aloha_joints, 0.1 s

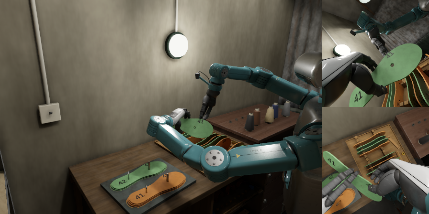R joints 120 4 -90 70 105 -89 154, 536 68 252, 7 69 -72, 13 -72 -68, 15, tips 14 32 124, 24 62 125, 7 62 125. L joints 78 31 -48 56 137 -76 -77, 602 119 214, 5 -73 -68, 0 68 -73, 62, tips 15 -7 125, 23 -86 126, 6 -81 125. Torso joints 264. Base. Camera 115 996 614, 55 -78 -30, -81 -58 0
[1.358, 0.541, -0.830, 0.983, 2.393, -1.318, -1.338, 0.65, 0.015, -0.007, 0.125, 0.023, -0.086, 0.126, 0.006, -0.081, 0.125, 2.099, 0.074, -1.572, 1.221, 1.826, -1.553, 2.683, 0.16, 0.014, 0.032, 0.124, 0.024, 0.062, 0.125, 0.007, 0.062, 0.125, 0.264, 0.000, 0.000, 0.000]

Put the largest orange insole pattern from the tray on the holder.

[1.345, 0.606, -0.853, 1.049, 2.351, -1.237, -1.254, 0.50, 0.016, -0.021, 0.124, 0.023, -0.082, 0.126, 0.006, -0.072, 0.123, 2.140, 0.115, -1.596, 1.277, 1.837, -1.578, 2.624, 0.14, 0.015, 0.033, 0.124, 0.024, 0.060, 0.125, 0.007, 0.062, 0.126, 0.266, 0.000, 0.000, 0.000]
